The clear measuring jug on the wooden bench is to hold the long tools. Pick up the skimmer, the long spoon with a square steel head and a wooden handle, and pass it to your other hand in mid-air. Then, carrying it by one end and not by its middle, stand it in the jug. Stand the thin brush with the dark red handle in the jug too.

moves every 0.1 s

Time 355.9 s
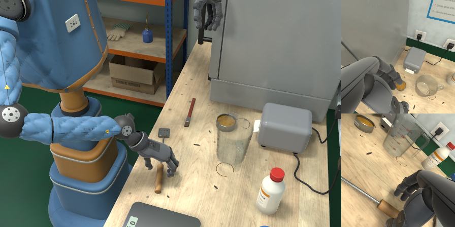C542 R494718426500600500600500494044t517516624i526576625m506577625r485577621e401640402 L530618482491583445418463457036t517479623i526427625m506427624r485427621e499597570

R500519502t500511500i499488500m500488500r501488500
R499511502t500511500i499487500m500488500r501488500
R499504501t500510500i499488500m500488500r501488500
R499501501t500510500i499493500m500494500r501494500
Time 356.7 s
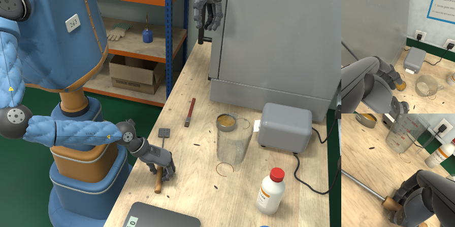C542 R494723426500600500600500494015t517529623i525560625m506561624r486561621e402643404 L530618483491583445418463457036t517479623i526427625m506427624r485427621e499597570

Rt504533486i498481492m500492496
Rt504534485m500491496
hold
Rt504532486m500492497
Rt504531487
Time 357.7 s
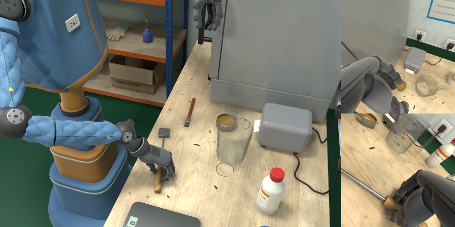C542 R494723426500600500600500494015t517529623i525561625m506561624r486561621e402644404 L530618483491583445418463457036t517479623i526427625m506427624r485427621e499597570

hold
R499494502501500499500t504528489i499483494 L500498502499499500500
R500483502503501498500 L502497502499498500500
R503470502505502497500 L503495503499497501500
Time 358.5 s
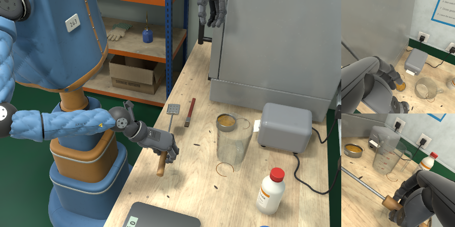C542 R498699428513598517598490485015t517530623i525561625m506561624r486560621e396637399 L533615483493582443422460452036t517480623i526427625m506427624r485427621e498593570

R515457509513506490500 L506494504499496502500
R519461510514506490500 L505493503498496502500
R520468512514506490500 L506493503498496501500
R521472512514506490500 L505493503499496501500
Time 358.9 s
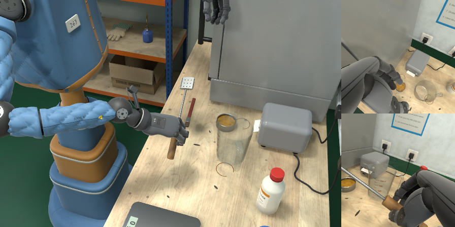C542 R508683433530589535594479473015t517530623i525561625m506561624r486560621e396635398 L536612484495580441426457448036t517480623i526427625m506427624r485427621e498591569

R521474512514506490500t502527489 L505494503499496501500
R521475513513506489500 L505494503499497501500
R521476514513507489500 L504494503499497501500
R522476514514507490500 L503494503498497501500
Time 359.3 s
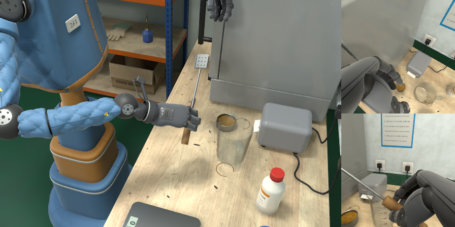C542 R518672438547574549586472458015t517529623i525561625m506561624r486560621e399642402 L539610484496579439430455445036t517480623i526427625m506427624r485427621e498590568

R522476513514506490500 L504495503498497501500
R521476513513506490500 L504495503499497501500
R519478512512506491500 L503495502
R516481510510505492500 L502495502499498501500
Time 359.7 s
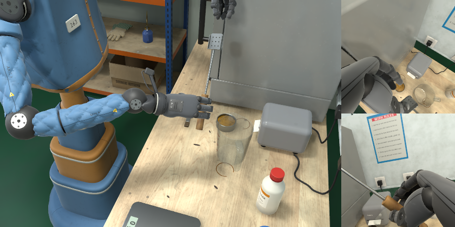C542 R528662443561555557578470445015t517529623i525561625m506561624r486560621e404651411 L541608484497578438433453443036t517480623i526427625m506427624r485427621e497589567

R514484509508504493500 L502496503499497501500
R509489507505503496500 L501497503
R503495504502501498500
hold
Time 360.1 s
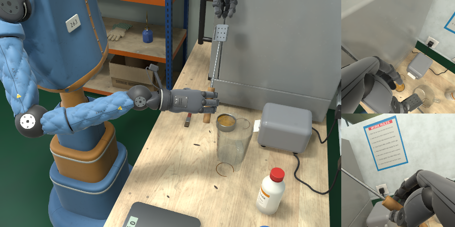C542 R532658445566548558575469441015t517529623i525561625m506561624r486560621e407656417 L542608485498578437434452442036t517480623i526427625m506427624r485427621e497588567

hold
hold
hold
R499498502
R499497503 L499499502
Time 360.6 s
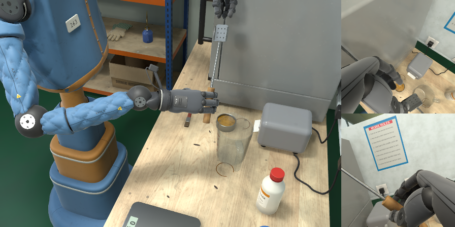C542 R532658445566548558575469441015t517529623i525561625m506561624r486560621e407656417 L542608485498578437434452442036t517480623i526427625m506427624r485427621e497588567

hold
hold
hold
L499513493499498500500t500495500i500505500m500504500r500505500
L499526485498497500500
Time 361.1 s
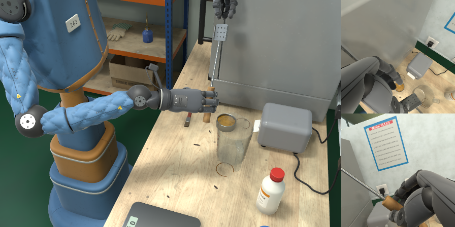C542 R532658446566548558575469441015t517529623i525561625m506561624r486560621e407656417 L542610483499578437435452442035t517479623i526428625m506428624r485428621e497590566

L498526484498498500500t500495500i500505500m500504500r500505500
L496518487t500496500i500505500m500504500r500505500
L496509494t500497500i500505500m500504500r500505500
Lt500497500i500505500m500504500r500505500
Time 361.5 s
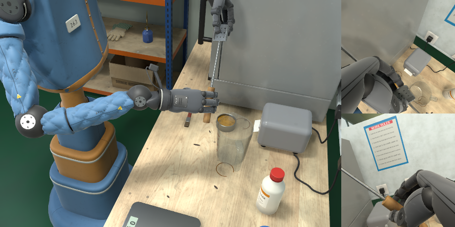C542 R532658446566548558575469441015t517529623i525561625m506561624r486560621e407656417 L541619477500577436436450441023t517473623i525435625m506433624r486435621e496595562

Lt500497500i500505500m500504500r500505500
Lt500496500i500505500m500504500r500505500
Lt500496500i499505500m500504500r500505500
Lt500496500i499506500m500504500r500506500
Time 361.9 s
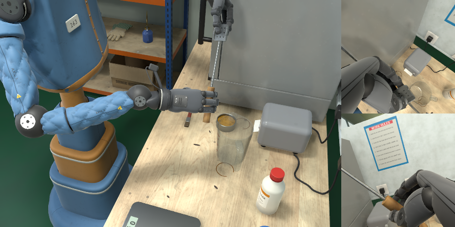C542 R532658446566548558575469441015t517529623i525561625m506561624r486560621e407656417 L541619477500576436436450441014t517469623i525441625m506438624r486441621e496595562

Lt500496500i499506500m500504500r500506500
Lt500496500i499506499m500504500r501506500
Lt500496500m500504500
Lt500496500i500503500m500504500
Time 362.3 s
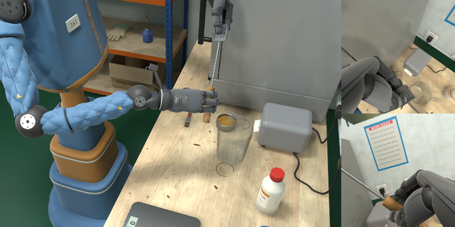C542 R532658446566548558575469441015t517529623i525561625m506561624r486560621e407656417 L541619477500576436436450441004t517465624i524447624m506443624r487448621e496595562

Lt500501500i500499500m500504500
Lt500501500m500504500
Lt501492497i500505498m500501499r500503500
Lt502478492i499512495m500503497r500500499
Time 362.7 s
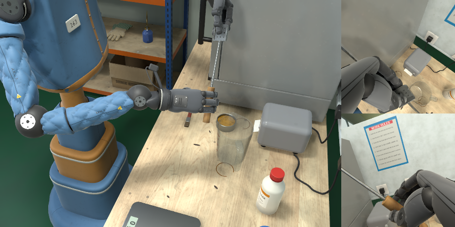C542 R532658446566548558575469441015t517529623i525561625m506561624r486560621e407656417 L541619477500576436436451441001t517465623i524447624m506447624r487449621e496595562

Rt502521493i499486495m500495498r500496499 Lt504467485i498519492m500507496r500503500
Rt500507498i500495498m500498499r500499500 Lt505467484i498520490m500509495
R498498500t500499500i500501500m500501500r500501500 Li498521489r500502500
Rt500499500i500502500m500502500r500502500 Li498522489
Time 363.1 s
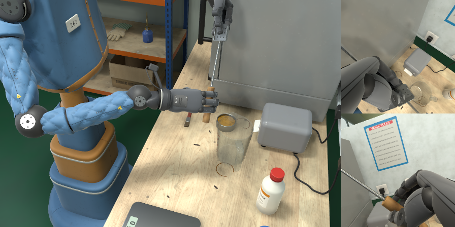C542 R532658445566548558575469441017t517527623i525561625m506561624r486561621e407656417 L541619477500576436436451441000t516460623i524448625m506446624r487451621e496595562

R497497500t500499500i500502500m500503500r500503500
R492494496t500499500i500503500m500503500r500503500 Lm500510495
R486490490t500496500i501507500m500505500r499507500
R482488486t500490500i501512500m500510500r499510500
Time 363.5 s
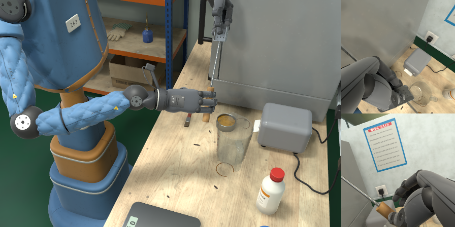C542 R529656443566548558575469441023t517525623i525565625m506565624r486565621e404654414 L541619477500577436436451441000t516461623i524448625m506446624r487452621e496595562

R480490485t500486500i501515500m500515500r499511500 L500498502
R480497487t500488500i501513500m500514500r499514500 L507497502503500497500
R483503491 L514496502506499494500
R490503496m500504500 L520496501508498492500
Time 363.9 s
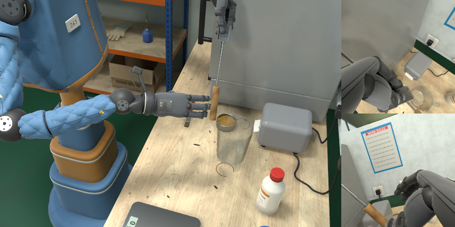C542 R521655437566548558575469441053t517512623i527581625m506581624r484580621e395651409 L545619477504580440434457438000t516461623i524449624m506446624r487452621e495593559

L522497501509499491500e490484478
L521496502509499492500e487482480
Re503497498 L517495503507499493500e488486480
L509496503504499495500e492492488
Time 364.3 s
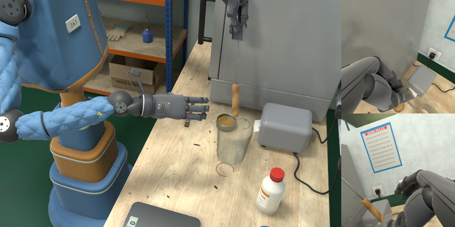C542 R520656436566548558575469441055t516511623i527582625m506582624r484582621e395651408 L555618478514586451431473433000t516461623i524449624m506446624r487452621e490586551

Le497498495
hold
hold
hold
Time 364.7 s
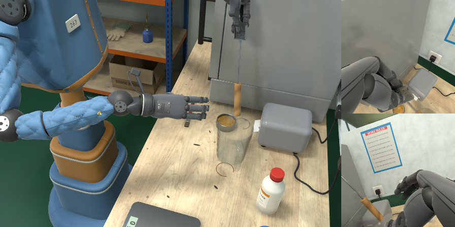C542 R520655436566548558575469441055t516511623i527582625m506582624r484582621e395650408 L556618478516586452431475432000t516461623i524449624m506446624r487452621e490586550

Rt500498501i500504501m500496499r500499500
Rt500490501i501511501m500483490r501485495
Rt501482500i502518500m500469473r503466478
Rt501480498i502518498m500468461r503462459 Lt508469484
